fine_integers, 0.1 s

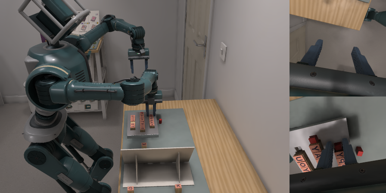R 439 7 44, 0 0 -100, 100 -1 0, 22. L 392 214 194, 1 0 -100, -100 1 -1, 64. Base. Camera 373 -1108 751, 3 88 -48, 100 -5 -3
43868,705,4368,-22289,-22091,10,2156,39152,21374,19447,-22058,22303,-50,6359,0,0,0

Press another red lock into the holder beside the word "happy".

43860,694,4348,-22293,-22094,19,2482,39142,21375,19415,-22046,22308,-59,6359,-3,0,-1
